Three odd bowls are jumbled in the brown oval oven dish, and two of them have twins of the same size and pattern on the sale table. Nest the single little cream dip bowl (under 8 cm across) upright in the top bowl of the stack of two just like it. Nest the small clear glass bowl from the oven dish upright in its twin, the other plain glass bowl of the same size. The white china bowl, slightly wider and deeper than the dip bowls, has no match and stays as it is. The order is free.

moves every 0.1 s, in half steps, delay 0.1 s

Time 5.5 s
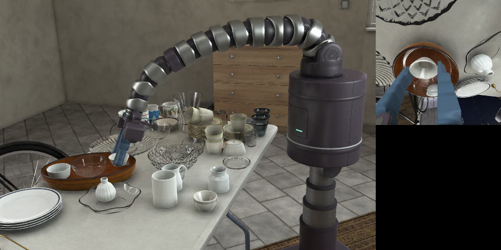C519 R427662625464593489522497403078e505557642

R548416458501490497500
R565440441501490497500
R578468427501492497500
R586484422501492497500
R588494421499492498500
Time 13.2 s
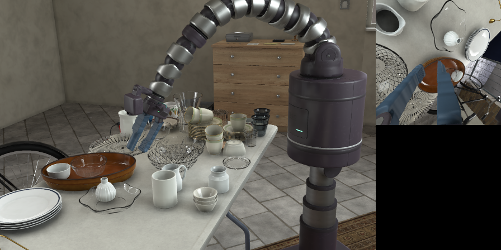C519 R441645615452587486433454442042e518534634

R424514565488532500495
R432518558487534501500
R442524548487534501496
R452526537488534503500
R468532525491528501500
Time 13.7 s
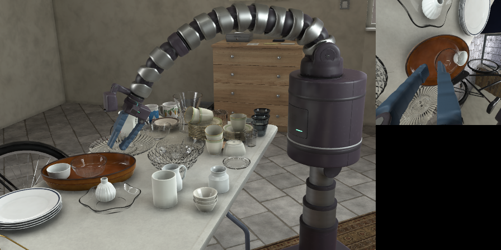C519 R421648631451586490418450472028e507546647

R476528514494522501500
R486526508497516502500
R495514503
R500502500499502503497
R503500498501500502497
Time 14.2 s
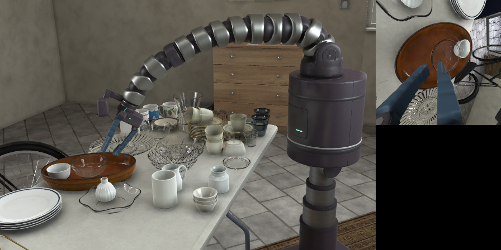C519 R414655635449586494414449490028e504556646

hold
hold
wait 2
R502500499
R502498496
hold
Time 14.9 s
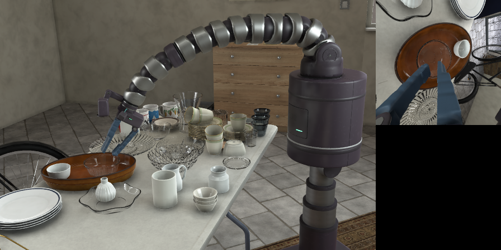C519 R414655635449586494415449490025e504556646

hold
hold
R513502499500500496500
R527502498500500488500
R538504498501500481500
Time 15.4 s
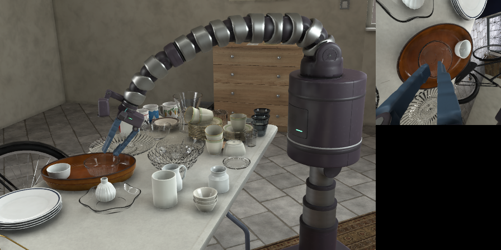C519 R416655634451587494414451490025e504556646

R546508499501500478500
R541520499502500480500
R526530497503500485500
R510540497
R502544499
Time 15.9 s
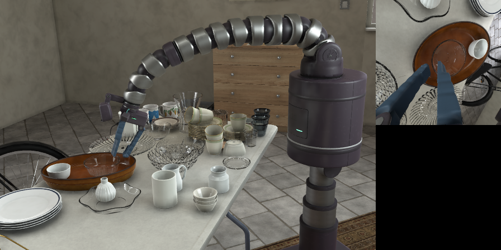C519 R425660634465594496407465489025e504557645

R496538500
R495526499
R499522498500500500500
R499512498
R498504501
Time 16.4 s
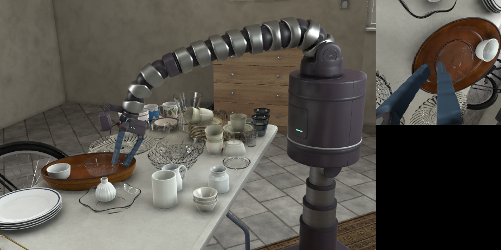C519 R424668634466594496406466489025e503568645

hold
R503500501500500500475
hold
hold
R502500499
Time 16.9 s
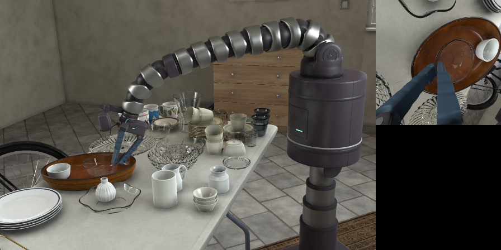C519 R424669634466594496406466489006e503569645

hold
hold
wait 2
R502482499
R503462501
R504434502500504500500
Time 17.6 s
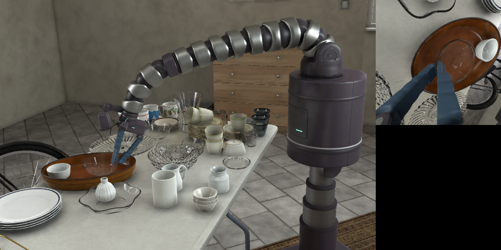C519 R424667634467594496406466489006e503568645

R504412507500512500500
R509402516500522500500
R514404529500530500500
R524424553500534500500
R535444579500534500500
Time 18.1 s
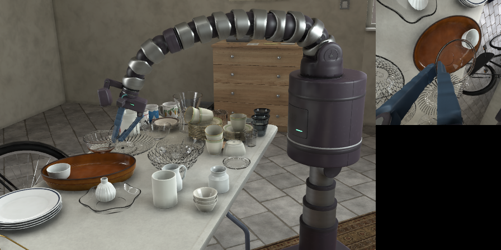C519 R426644639466594502406466506006e505545644

R541466594500530500500
R546482603502528499500
R548494606502528499500
R549498608501528497500
R546498607501528497500
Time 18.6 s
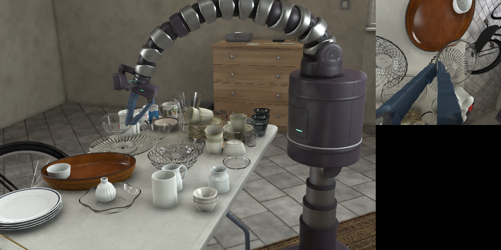C519 R437637665467594510412466532006e511530655

R548502606502528499500
R548502606503530501500
R547498605502528499500
R550500605502526499500
R550500605502526499500
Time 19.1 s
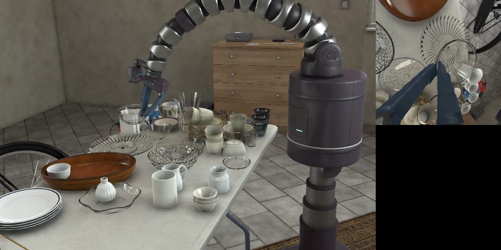C519 R449637694472594518422467553006e515525671

R550502605502526499500
R548508602502524499500
R546518596502526499500
R541526583500528500500
R529530555503526501500
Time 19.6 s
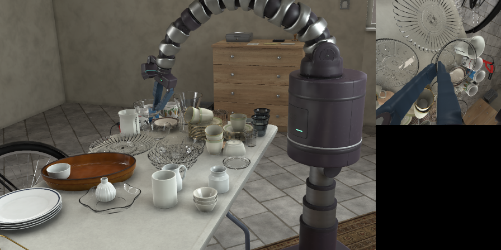C519 R461640721478594524437467571006e520525689

R516528528503518501500
R508516509503508501500
hold
hold
hold
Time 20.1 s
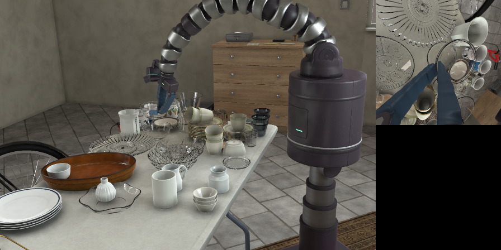C519 R464645727481594527445467577006e519530692

R503522498
R506546499
R507566500
R507570500
R504560500
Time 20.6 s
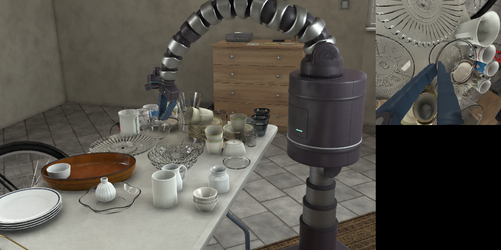C519 R465656727481594527445467577006e518536693

R502542499
R503530498
R503524498
R502514499
R500508500
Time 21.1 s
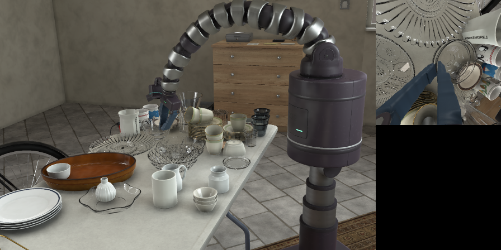C519 R466666727481594527445467577006e516546692

hold
hold
R500502500501500502510
R502496499501500502512
R506484494
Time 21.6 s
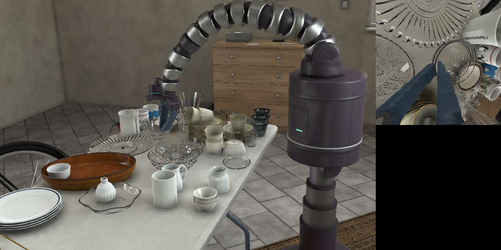C519 R465666727481594527445467577015e516547692

R507466492500500500508
R510442485
R513428483500500500511
R515412482
R516406484499500498511
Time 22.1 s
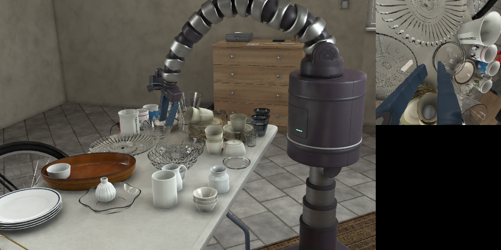C519 R467652724479594528445466576036e519536691

R513408486
R515420486498502497505
R512436488
R509456492
R507476496
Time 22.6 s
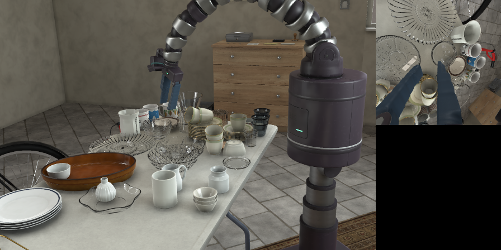C519 R469631721480594527446466577050e526516690

Re495488491
hold
hold
hold
hold
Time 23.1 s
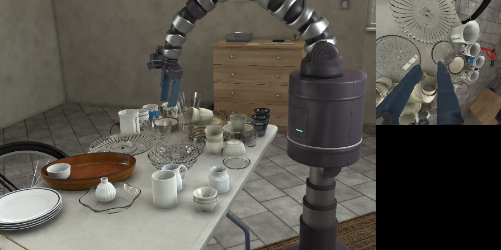C519 R470629721481594527445467577050e526514688

R503500498
hold
hold
R503500501
hold
hold
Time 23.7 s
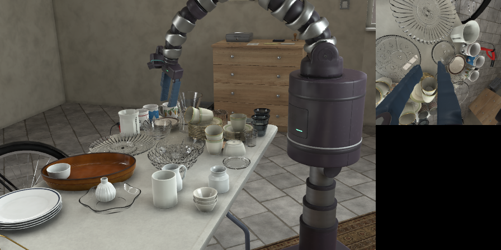C519 R470629721481594527445467577050e526514689

hold
hold
hold
hold
hold
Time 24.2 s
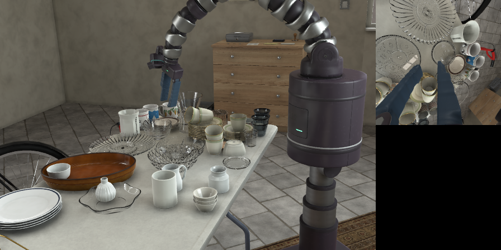C519 R470629721481594527445467577050e526514689

hold
hold
hold
hold
hold
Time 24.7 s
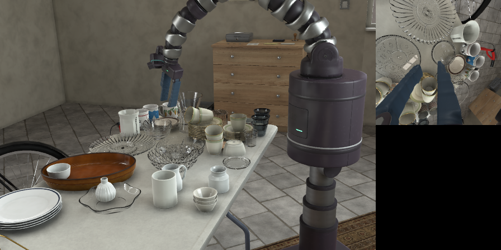C519 R470629721481594527445467577050e526514689

done
